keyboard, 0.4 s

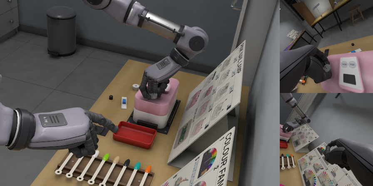R -51 467 529, 44 88 21, 79 -48 38, 0, tips 32 78 95, 26 110 122, 5 41 64, -11 37 59, -27 36 54. L 107 643 1029, 0 100 0, 96 0 28, 21, tips 14 -29 124, 22 -65 125, 5 -65 125, -11 -40 65, -27 -38 59. Base. Camera 759, 5 53 85, 100 -10 0

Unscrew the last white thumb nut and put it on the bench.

L> a1 q38 x17 thumb 2 -12 -5 index -1 7 -3 middle 0 6 -3 ring 0 0 -3 little 0 0 -3
